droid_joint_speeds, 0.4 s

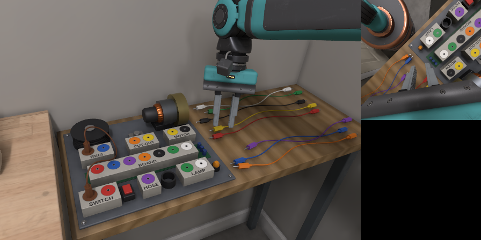R joints -18 -1 108 9 86 33, 548 197 96, -27 8 -96, 29 96 0, 24. Camera 52 408 461, 80 -18 -57, -18 -98 5

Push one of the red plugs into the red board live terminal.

[0.32, 0.08, 0.04, 0.45, -0.15, 0.79, 0.78]
